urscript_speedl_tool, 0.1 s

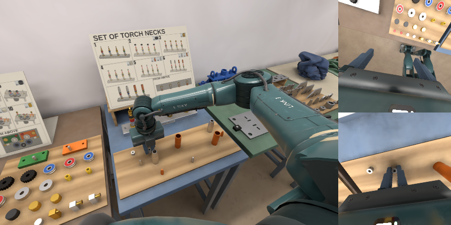R -77 491 345, 0 100 0, 92 0 38, 14. L -448 247 28, 0 100 0, 91 0 41, 110. Base. Head -24 41. Camera 1314, 0 65 76, 100 0 0

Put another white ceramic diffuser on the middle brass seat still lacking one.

speedl(in_tool([0.046, 0.020, -0.110, 0.00, 0.00, 0.00]), a=5) # right
rq_move(238) # right
speedl(in_tool([0.000, 0.000, 0.000, 0.00, 0.00, 0.00]), a=5) # left
rq_move(0) # left
set_base([0.000, 0.000, 0.00])
set_head([0.00, 0.00])
